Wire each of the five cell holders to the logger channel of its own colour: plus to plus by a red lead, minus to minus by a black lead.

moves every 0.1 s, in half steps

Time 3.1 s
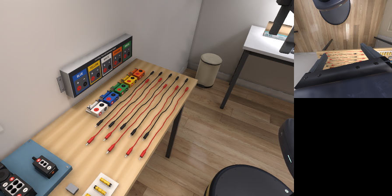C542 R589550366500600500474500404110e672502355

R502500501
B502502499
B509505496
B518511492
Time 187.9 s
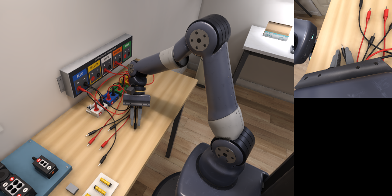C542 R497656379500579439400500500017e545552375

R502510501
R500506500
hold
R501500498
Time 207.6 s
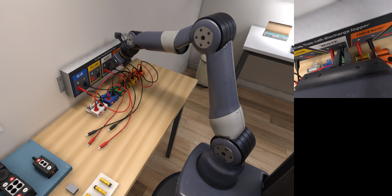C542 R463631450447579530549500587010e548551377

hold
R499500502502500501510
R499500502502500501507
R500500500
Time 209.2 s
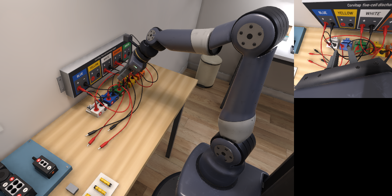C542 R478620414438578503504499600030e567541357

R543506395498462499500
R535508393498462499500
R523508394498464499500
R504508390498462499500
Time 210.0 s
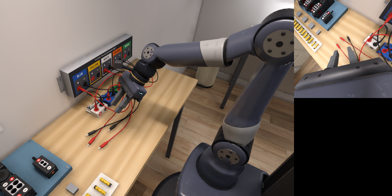C542 R476624368446579470451499587030e574539347

R445532414498464499500
R454554431497464501500
R468578450499464502500
R480586470500468500500
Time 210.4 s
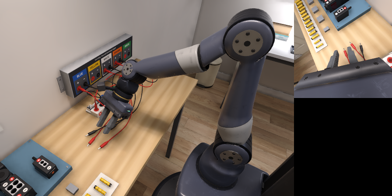C542 R468638354456578456429500571030e559542353

R492576489500474500500
R499560497500482500500
R502542501
R502524501500498500500
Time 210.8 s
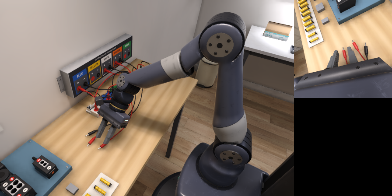C542 R467650353461579452422500562030e548546358

R502512501
R502506501
hold
R500500500
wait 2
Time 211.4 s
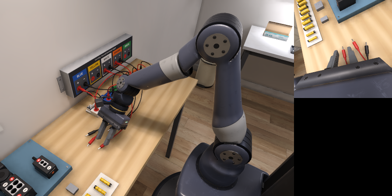C542 R467651353461579452422500562030e546546358

hold
R506508501500502500487
R508518502
R505522503500502500500
R502520501
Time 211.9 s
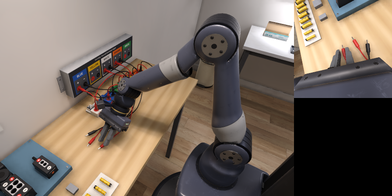C542 R468654354461579452423500563017e545547359

R500514500
R500510500
R502506501
hold
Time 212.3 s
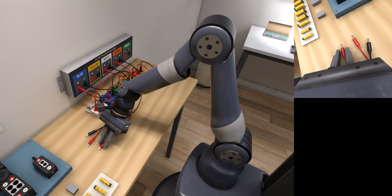C542 R468657354461579452423500563017e543548360

R503500499
R503500499500500500483
hold
R500498500
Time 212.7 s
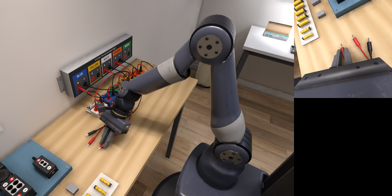C542 R468657354461579452423500563010e543548360

hold
R502496501
R502484501500502500500
R506468501502504501500
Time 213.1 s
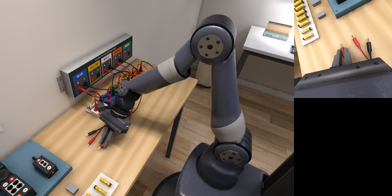C542 R468656354461579452423500564010e544548359

R527458501503510502500
R553454504506516501500
R577462509509520500500
R591472517509524500500
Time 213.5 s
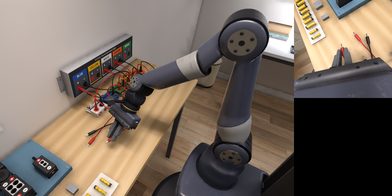C542 R478647355455580461431496572010e560541353

R588472540508526502500
R574470564511526501500
R553468585511526501500
R535466597509526500500
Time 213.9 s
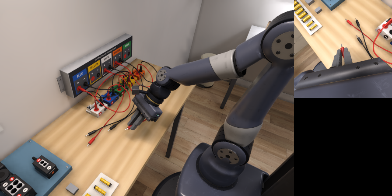C542 R494640367447581476446489584010e579539344

R525466603509526500500
R520464608511526501500
R520464608511528501500
R520464608512528500500
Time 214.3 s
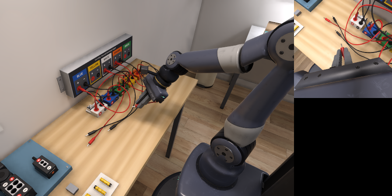C542 R499633390443582493464483592010e581539342

R519464609511528501500
R517466608511526501500
R519464609511528501500
R520464608512528502500
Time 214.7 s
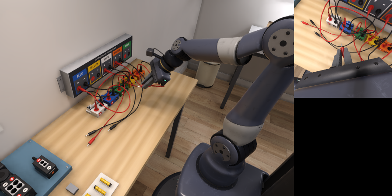C542 R503625413443581510484476596010e579539345

R520464608512528502500
R517466608511528501500
R508470608511526501500
R497476608511526501500
